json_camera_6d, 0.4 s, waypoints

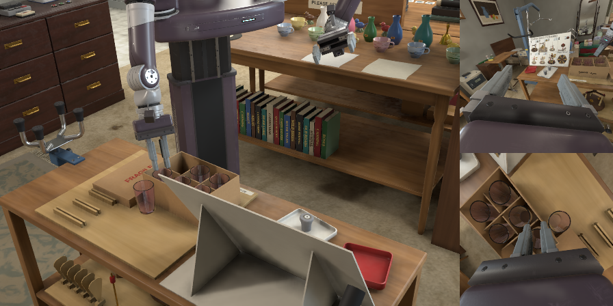R -177 29 1317, 18 97 16, -94 22 -28, 20. L 302 -293 1495, -21 55 -81, -88 25 40, 94. Base. Camera 796, -5 -87 -49
{"right": {"position": [-0.177, 0.029, 1.317], "rotation": [0.303, 0.099, -0.948, -0.936, 0.216, -0.277], "gripper": 0.020}, "left": {"position": [0.302, -0.293, 1.495], "rotation": [-0.423, -0.797, -0.431, -0.882, 0.251, 0.400], "gripper": 0.094}, "base": [0.000, 0.000, 0.000]}

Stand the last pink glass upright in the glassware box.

{"right": {"position": [-0.239, 0.054, 1.290], "rotation": [0.630, -0.139, -0.764, -0.669, 0.402, -0.625], "gripper": 0.020}, "left": {"position": [0.301, -0.292, 1.494], "rotation": [-0.423, -0.797, -0.430, -0.881, 0.252, 0.400], "gripper": 0.094}, "base": [0.000, 0.000, 0.000]}
